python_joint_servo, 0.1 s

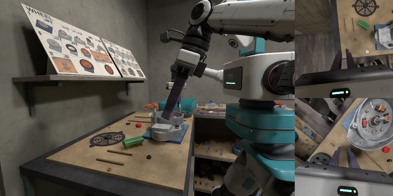R joints 123 59 -112 117 -73 88 120, 391 -264 981, 0 0 -100, 91 41 0, 28. L joints 106 75 -77 121 -85 95 -141, 428 320 1063, 37 -6 -93, -14 -99 1, 17. Torso joints 329. Base. Camera 413 709 1153, 18 -98 -11, -98 -18 -3
right.servo_j([2.142, 1.032, -1.955, 2.047, -1.272, 1.544, 2.101])
right.gripper.move(0.028)
left.servo_j([1.855, 1.311, -1.343, 2.120, -1.482, 1.659, -2.453])
left.gripper.move(0.017)
torso.move(0.329)
base.move(0.000, 0.000, 0.000)

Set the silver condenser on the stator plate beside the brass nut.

right.servo_j([2.081, 1.104, -2.002, 2.076, -1.370, 1.497, 2.122])
